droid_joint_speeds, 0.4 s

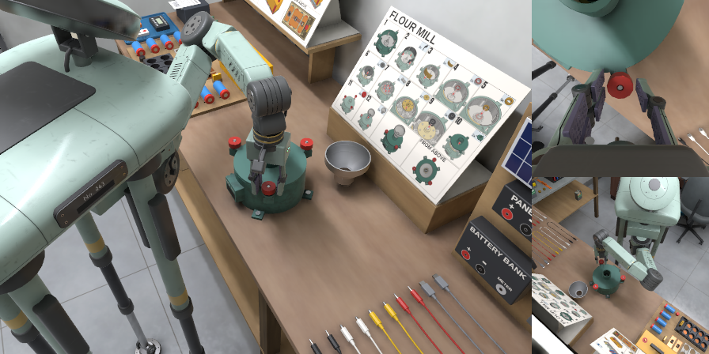R joints -17 112 58 136 52 94 38, 358 -235 923, 0 0 -100, 27 -96 0, 42. Torso joints 552. Base. Camera -224 -598 1651, 59 38 -71, 53 -85 0

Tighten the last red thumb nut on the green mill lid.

[0.01, -0.02, 0.00, 0.00, 0.01, 0.02, -2.09, 0.65, 0.002, 0.000, 0.000, 0.000]
